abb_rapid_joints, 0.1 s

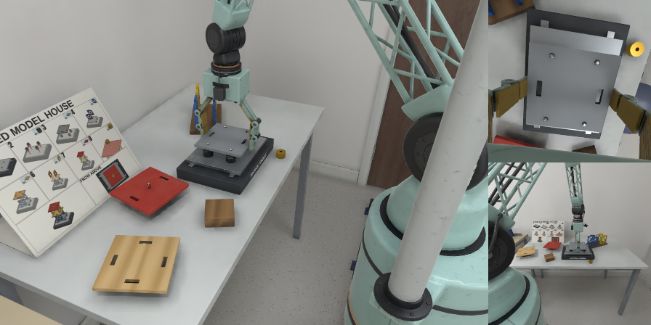R joints 3 40 119 0 21 64, 691 -36 84, 0 0 -100, -91 -40 0, 159. Torso joints 111. Base. Camera -131 674 722, 60 -57 -55, -69 -73 1
MoveAbsJ [3.0,40.2,119.1,-0.5,20.8,63.6], vmax, fine, tool0;
g_MoveTo 158.6;
Set_torso [110.5];
Set_base [0.0,0.0,0.0];

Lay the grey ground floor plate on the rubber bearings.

MoveAbsJ [3.0,40.2,119.0,-0.5,20.8,63.5], vmax, fine, tool0;
g_MoveTo 175.8;
